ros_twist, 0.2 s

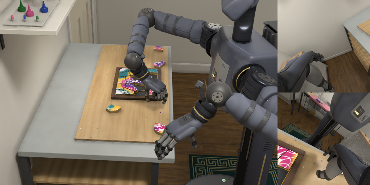R 351 -143 899, 0 -1 -100, -91 41 0, 36, tips 15 12 125, 15 81 125, 6 43 74, -10 40 66, -22 40 59. L 422 384 1080, 0 0 -100, -100 0 0, 96, tips 15 12 123, 21 -106 124, 4 -106 125, -13 -107 122, -28 -104 102. Base. Camera 726 1244 1867, -17 -82 -54, -98 20 1

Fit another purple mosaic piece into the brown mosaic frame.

right_twist: {linear: {x: 0.034, y: 0.254, z: -0.001}, angular: {x: 0.01, y: 0.01, z: -0.18}}
right_gripper: {position: 0.036}
right_thumb: {thumb_x: 0.000, thumb_y: 0.000, thumb_z: 0.000}
right_index: {index_x: 0.000, index_y: 0.000, index_z: 0.000}
right_middle: {middle_x: 0.000, middle_y: 0.000, middle_z: 0.000}
right_ring: {ring_x: 0.000, ring_y: 0.000, ring_z: 0.000}
right_little: {little_x: 0.000, little_y: 0.000, little_z: 0.000}
left_twist: {linear: {x: 0.000, y: 0.000, z: 0.000}, angular: {x: 0.00, y: 0.00, z: 0.00}}
left_gripper: {position: 0.096}
left_thumb: {thumb_x: 0.000, thumb_y: 0.000, thumb_z: 0.000}
left_index: {index_x: 0.000, index_y: 0.000, index_z: 0.000}
left_middle: {middle_x: 0.000, middle_y: 0.000, middle_z: 0.000}
left_ring: {ring_x: 0.000, ring_y: 0.000, ring_z: 0.000}
left_little: {little_x: 0.000, little_y: 0.000, little_z: 0.000}
cmd_vel: {linear: {x: 0.000, y: 0.000}, angular: {z: 0.00}}
